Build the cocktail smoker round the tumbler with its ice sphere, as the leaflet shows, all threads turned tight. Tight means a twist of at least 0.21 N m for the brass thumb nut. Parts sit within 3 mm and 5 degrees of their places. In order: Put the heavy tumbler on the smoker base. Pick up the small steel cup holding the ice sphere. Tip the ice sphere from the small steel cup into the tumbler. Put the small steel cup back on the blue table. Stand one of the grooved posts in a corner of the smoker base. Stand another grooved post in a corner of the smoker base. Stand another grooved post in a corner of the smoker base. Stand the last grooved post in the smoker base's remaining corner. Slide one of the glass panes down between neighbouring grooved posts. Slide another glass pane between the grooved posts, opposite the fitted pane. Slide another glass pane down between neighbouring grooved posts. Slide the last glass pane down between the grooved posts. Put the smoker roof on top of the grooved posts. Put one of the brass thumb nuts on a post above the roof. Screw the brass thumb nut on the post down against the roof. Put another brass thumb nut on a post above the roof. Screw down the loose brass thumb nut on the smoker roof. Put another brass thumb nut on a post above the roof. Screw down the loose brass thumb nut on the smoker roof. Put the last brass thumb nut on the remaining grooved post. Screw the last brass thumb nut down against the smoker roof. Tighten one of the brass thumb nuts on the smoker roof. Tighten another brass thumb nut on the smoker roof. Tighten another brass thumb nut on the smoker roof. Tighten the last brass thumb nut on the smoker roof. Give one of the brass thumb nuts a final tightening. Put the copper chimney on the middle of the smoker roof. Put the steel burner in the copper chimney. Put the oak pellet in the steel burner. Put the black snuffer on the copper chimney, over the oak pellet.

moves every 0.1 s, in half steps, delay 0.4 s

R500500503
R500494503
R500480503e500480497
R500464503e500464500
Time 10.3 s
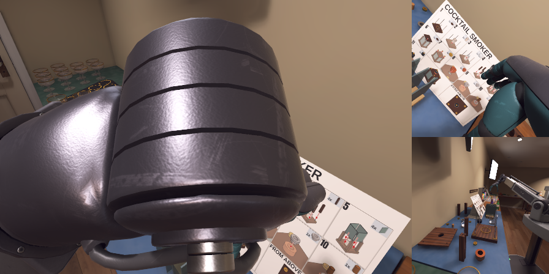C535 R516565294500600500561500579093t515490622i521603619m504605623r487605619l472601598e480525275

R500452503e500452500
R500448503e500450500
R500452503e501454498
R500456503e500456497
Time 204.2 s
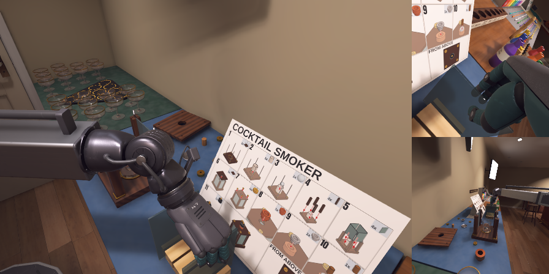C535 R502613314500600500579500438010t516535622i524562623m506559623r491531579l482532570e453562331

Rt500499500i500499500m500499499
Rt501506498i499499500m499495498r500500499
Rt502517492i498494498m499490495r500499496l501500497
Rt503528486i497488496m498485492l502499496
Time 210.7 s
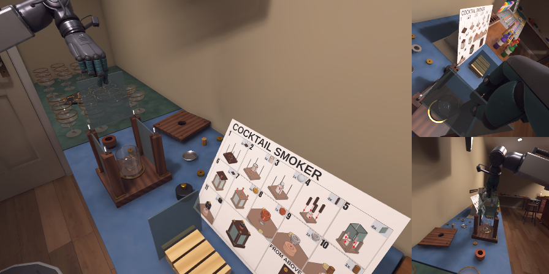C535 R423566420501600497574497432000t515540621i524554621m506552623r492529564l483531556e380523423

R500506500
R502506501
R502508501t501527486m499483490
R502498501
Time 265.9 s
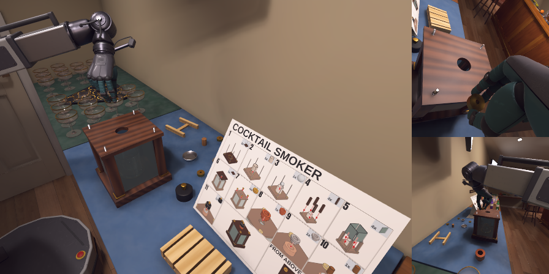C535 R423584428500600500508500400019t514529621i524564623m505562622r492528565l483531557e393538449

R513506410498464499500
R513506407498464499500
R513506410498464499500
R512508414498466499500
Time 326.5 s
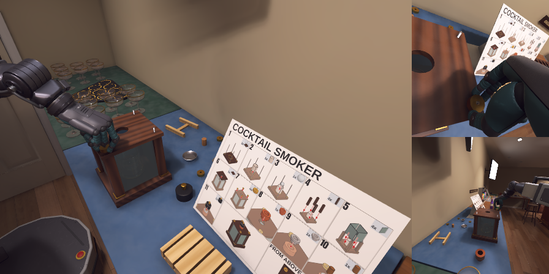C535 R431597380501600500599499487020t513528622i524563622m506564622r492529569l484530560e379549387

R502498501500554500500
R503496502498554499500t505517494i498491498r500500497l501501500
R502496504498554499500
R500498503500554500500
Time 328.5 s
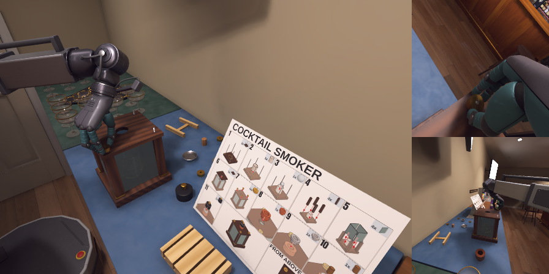C535 R431597380500600500451500413020t514529622i523564623m506564622r492529565l483531557e416548408

hold
hold
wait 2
Rt502507498i499496499m500497499r500500499
Rt500499500i500501500m500499500r500500501l500500499
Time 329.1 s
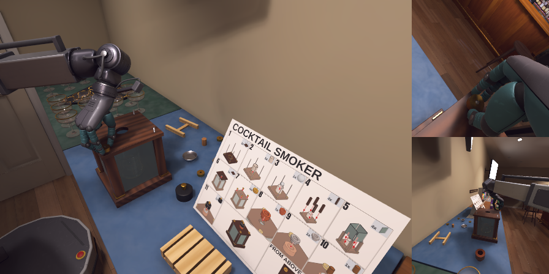C535 R431597380500600500450500413022t514528622i524565623m506565623r492529565l483531556e416548408

Rm500501500r499500500l499500500
Ri500501500r500500499l500500501
Rt501500500i500501500m500501500r500500499l500500501
Rt500499500i500501500m500501500l501500500
Rt500495500i500505500m500505500r500500501l501500501
Rt500492500i500508500m500509500r500501505l500500506
Rt501492500i500509500m500509500r500501506l500499507
Rt501495500l499501510
Ri499503500m500503500r499500503l500501505
Rr499501503l500501503
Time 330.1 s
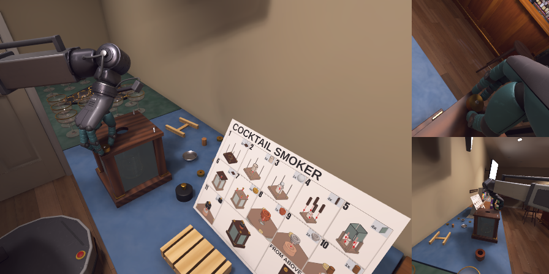C535 R431597380500600500450500413032t514523622i524570623m506570623r492529566l483531558e416548408

Rr499501503l500501502
Rr500501503l500501502
Rr500501503l500501502
Rr500501503l500501502
Rl500500504
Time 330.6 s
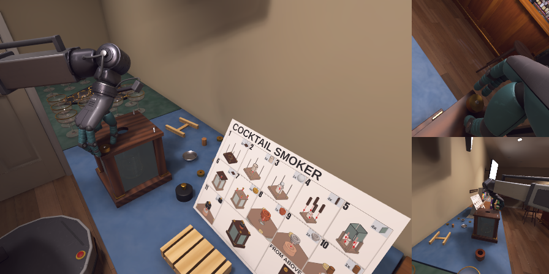C535 R431597380500600500450500413043t515518622i523576623m506576623r491530574l482532566e416548408

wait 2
R499478504i500501500m500501500
R498458509500498500500
R497460528500488500500
R494472551499476502500
R492484567499468502500
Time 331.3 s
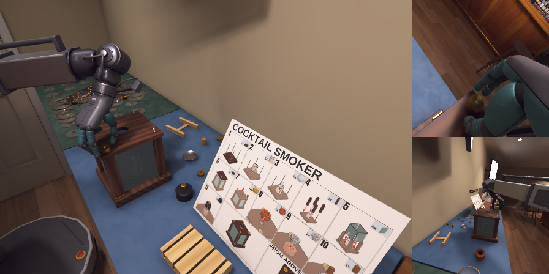C535 R431596380500600500450500413043t515518622i523576623m506576623r491531578l481532571e416547408

R490494573500466503500
R491496576499464504500
R491496576498464503500
R491498571499466502500
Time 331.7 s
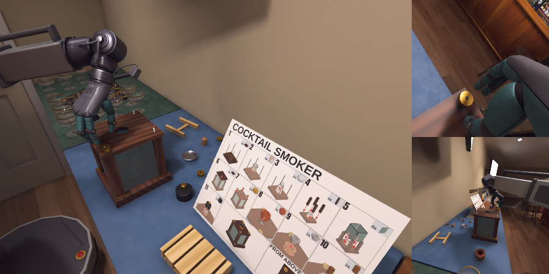C535 R430588387500600499461499408044t515518622i523577623m506577623r491531578l481532571e411541417

R492498564500470503500
R495498554500476503500
R497498540500482500500
R498500523500490500500
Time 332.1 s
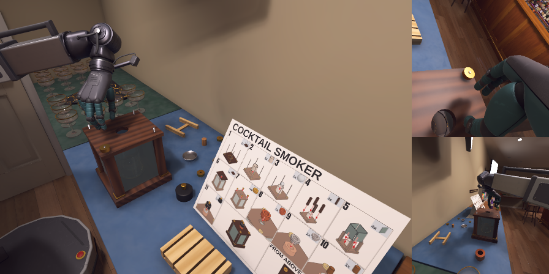C535 R427587403498600498487498401044t515518622i523577623m506577623r491531578l481532571e402541432

hold
hold
hold
hold
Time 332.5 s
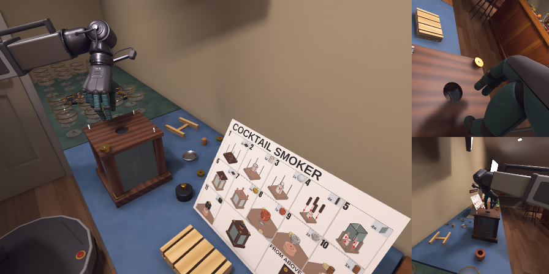C535 R426587413497600497504497400044t515518622i523577623m506577623r491531578l481532571e398541439

hold
B499498500
B498494500
B497489500
B496484500
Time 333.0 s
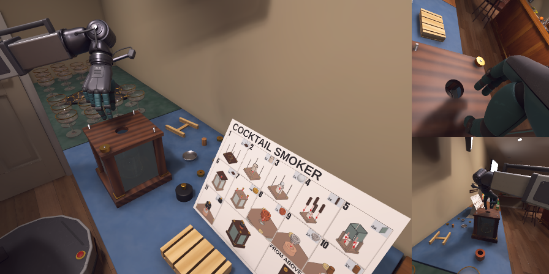C535 R426587413497600497504498400044t515518622i523577623m506577623r491531578l481532571e398541439

B495480500
B494475500
B493471500
B491468500
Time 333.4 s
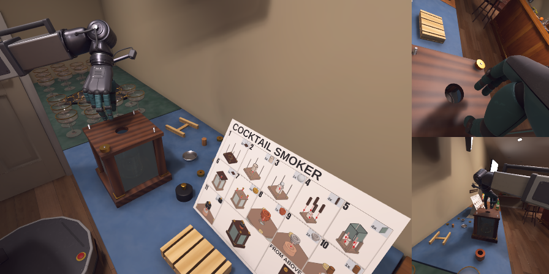C535 R428587410497600497504497400044t515518622i523577623m506577623r491531578l481532571e401541435

B490464500
B489459500
B489456500
B488454500
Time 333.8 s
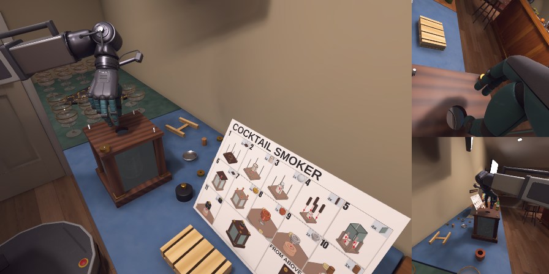C535 R436587400497600497504497400044t515518622i523577623m506577623r491531578l481532571e408541425

B487451500
B486448500
B486447500
B486444501
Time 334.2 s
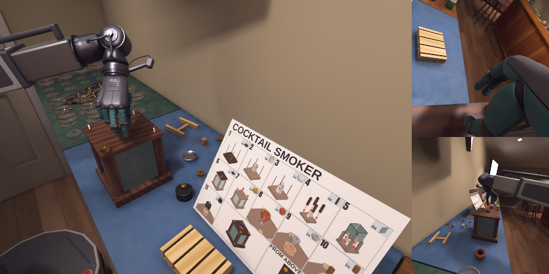C535 R448587384497600497504498400044t515518622i523577623m506577623r491531578l481532571e420541410

B485443501
B484440500
B484440500
B484439500
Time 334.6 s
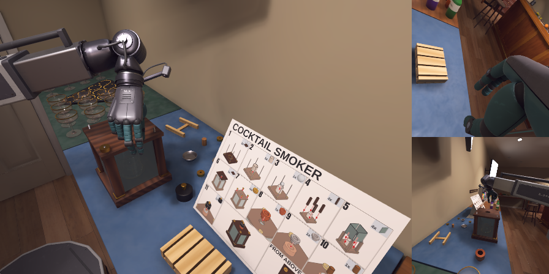C535 R463587365497600497504498400044t515518622i523577623m506577623r491531578l481532571e435541390

B484440500
B484439500
B485440500
B485440500
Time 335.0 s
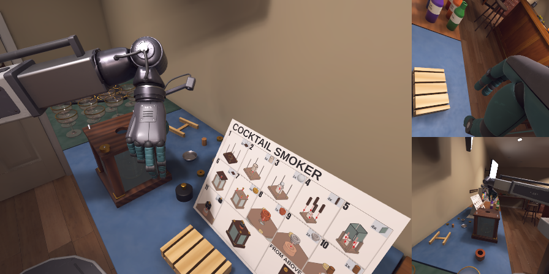C535 R479587343497600497504498400044t515518622i523577623m506577623r491531578l481532571e451541369

B485442500
B485444500
B485445500
B486448500
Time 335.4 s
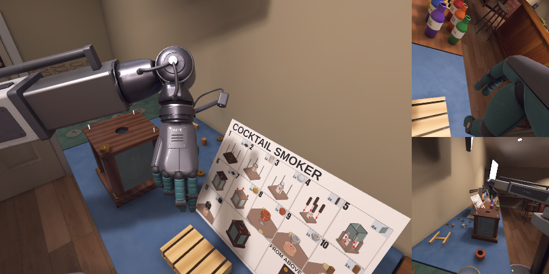C535 R496587322497600497504498400044t515518622i523577623m506577623r491531578l481532571e468541347

B487450500
B488453500
B488455501
B489460501
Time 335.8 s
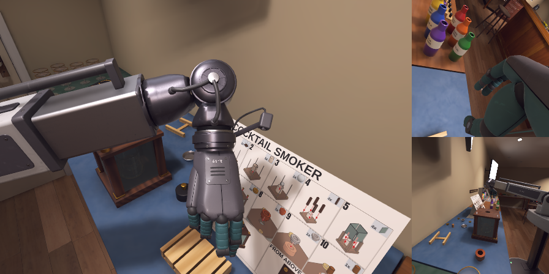C535 R511587302497600497504498400044t515518622i523577623m506577623r491531578l481532571e483541327

B490463500
B492467500
B493471500
B493474500
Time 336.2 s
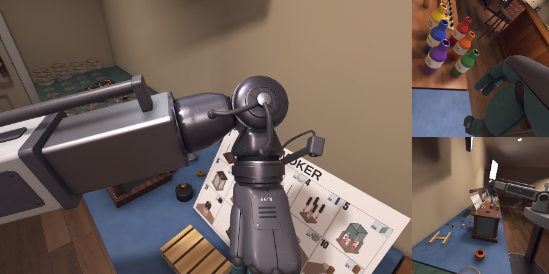C535 R523587286497600498505498400044t515518622i523577623m506577623r491531578l481532571e495541312

B494479500
B496484500
B497488500
B498492500
